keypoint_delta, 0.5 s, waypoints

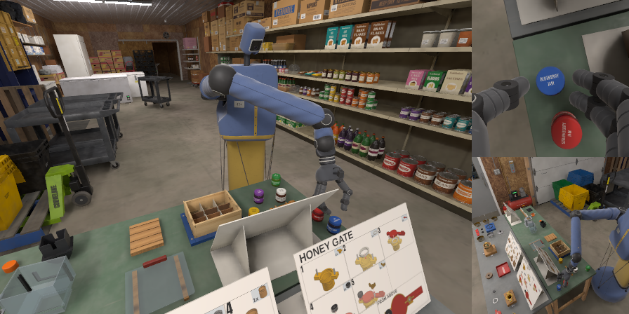R 388 573 689, 14 88 -45, -99 8 -15, 51, tips 0 -37 177, 15 36 178, -15 36 178. Base. Camera 1485, -1 44 90, 100 2 0

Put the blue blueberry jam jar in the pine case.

R499552503502498497502500498t500500500i500500500m500500500 B500500500
